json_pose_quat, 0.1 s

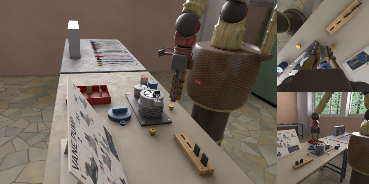R 538 152 164, 0 -1 -100, 84 54 -1, 18. Base. Camera 1084 655 515, -53 -73 -43, -83 56 7
{"arm": {"position": [0.538, 0.152, 0.164], "rotation": [0.003, 0.479, 0.878, -0.005], "gripper": 0.018}, "base": [0.000, 0.000, 0.000]}

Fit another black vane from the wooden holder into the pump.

{"arm": {"position": [0.550, 0.212, 0.146], "rotation": [0.002, 0.596, 0.803, 0.003]}}
